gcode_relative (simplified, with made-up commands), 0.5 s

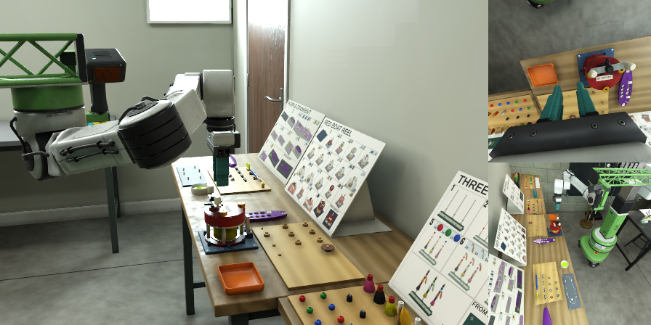R 696 -42 219, 0 0 -100, 12 99 0, 28. Base. Camera 372 -1070 564, 34 90 -27, 94 -35 -1

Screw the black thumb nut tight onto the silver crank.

G91 G1 X-0.1 Y-0.7 Z-0.3 A0.2 B0.0 C0.1 S28.4
